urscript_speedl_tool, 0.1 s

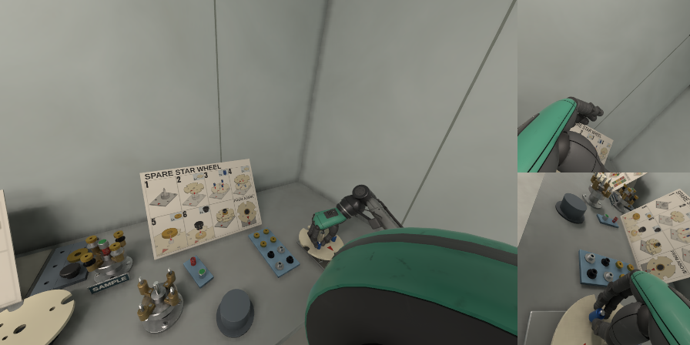R 241 469 454, -4 100 0, -100 -4 -1, 7, tips 16 36 124, 24 61 126, 7 56 125, -10 43 56, -22 42 51. L -382 94 127, 85 -1 52, 52 19 -83, 96, tips 15 12 123, 21 -106 124, 4 -106 125, -13 -107 122, -28 -104 102. Base. Head -46 22. Camera 1386, 2 41 91, 100 -5 0

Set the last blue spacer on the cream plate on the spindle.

speedl(in_tool([-0.001, 0.000, 0.013, 0.00, 0.00, 0.00]), a=5) # right
rq_move(255) # right
set_thumb([0.000, 0.000, 0.000]) # right
set_index([0.000, 0.000, 0.000]) # right
set_middle([0.000, 0.000, 0.000]) # right
set_ring([0.000, 0.000, 0.000]) # right
set_little([0.000, 0.000, 0.000]) # right
speedl(in_tool([0.000, 0.000, 0.000, 0.00, 0.00, 0.00]), a=5) # left
rq_move(0) # left
set_thumb([0.000, 0.000, 0.000]) # left
set_index([0.000, 0.000, 0.000]) # left
set_middle([0.000, 0.000, 0.000]) # left
set_ring([0.000, 0.000, 0.000]) # left
set_little([0.000, 0.000, 0.000]) # left
set_base([0.000, 0.000, 0.00])
set_head([0.00, 0.00])
